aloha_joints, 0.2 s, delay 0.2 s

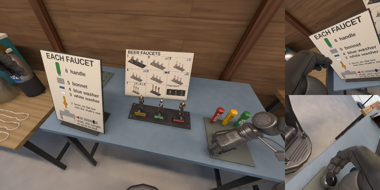R joints 43 96 -82 110 128 -48 -101, 221 -394 33, 0 0 -100, 6 100 0, 38, tips 15 20 125, 24 73 125, 6 74 125, -10 40 66, -21 39 59. L joints 88 61 -36 127 86 -115 57, 340 269 424, 0 0 -100, -100 0 0, 96, tips 15 12 123, 21 -106 124, 4 -106 125, -13 -107 122, -28 -104 102. Torso joints 385. Base. Head -9 45. Camera 70 -14 619, 69 -11 -71, -16 -99 0
[1.537, 1.065, -0.631, 2.223, 1.507, -2.008, 0.996, 1.00, 0.015, 0.012, 0.123, 0.021, -0.106, 0.124, 0.004, -0.106, 0.125, -0.013, -0.107, 0.122, -0.028, -0.104, 0.102, 0.743, 1.678, -1.432, 1.919, 2.234, -0.845, -1.763, 0.40, 0.015, 0.020, 0.125, 0.024, 0.073, 0.125, 0.006, 0.074, 0.125, -0.010, 0.040, 0.066, -0.021, 0.039, 0.059, 0.385, 0.000, 0.000, 0.000, -0.163, 0.794]

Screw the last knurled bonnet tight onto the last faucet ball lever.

[1.537, 1.066, -0.631, 2.223, 1.507, -2.008, 0.996, 1.00, 0.015, 0.012, 0.123, 0.021, -0.106, 0.124, 0.004, -0.106, 0.125, -0.013, -0.107, 0.122, -0.028, -0.104, 0.102, 0.742, 1.679, -1.432, 1.919, 2.234, -0.843, -1.765, 0.25, 0.015, 0.030, 0.125, 0.024, 0.064, 0.125, 0.006, 0.066, 0.125, -0.010, 0.040, 0.066, -0.021, 0.039, 0.059, 0.385, 0.000, 0.000, 0.000, -0.164, 0.794]
